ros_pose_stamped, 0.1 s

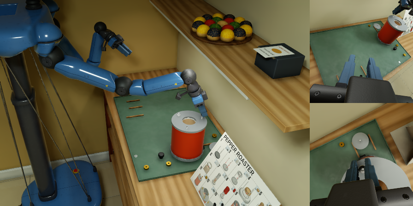R 769 -489 252, 40 -12 -91, -29 -96 0, 17. L 502 53 374, 61 -58 -54, -62 -78 13, 28. Base. Camera 157 -1654 1156, 24 80 -55, 96 -28 1
right_pose: {position: {x: 0.7692, y: -0.4889, z: 0.2524}, orientation: {x: 0.967, y: -0.140, z: 0.211, w: 0.032}}
right_gripper: {position: 0.0167}
left_pose: {position: {x: 0.5019, y: 0.0530, z: 0.3742}, orientation: {x: 0.840, y: -0.260, z: 0.427, w: 0.212}}
left_gripper: {position: 0.0282}
base: {forward: 0.0000, left: 0.0000, turn_left: 0.000}

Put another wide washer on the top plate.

right_pose: {position: {x: 0.7683, y: -0.4881, z: 0.2484}, orientation: {x: 0.967, y: -0.143, z: 0.210, w: 0.029}}
right_gripper: {position: 0.0096}
left_pose: {position: {x: 0.5019, y: 0.0528, z: 0.3742}, orientation: {x: 0.840, y: -0.260, z: 0.428, w: 0.212}}
base: {forward: 0.0001, left: -0.0001, turn_left: 0.000}
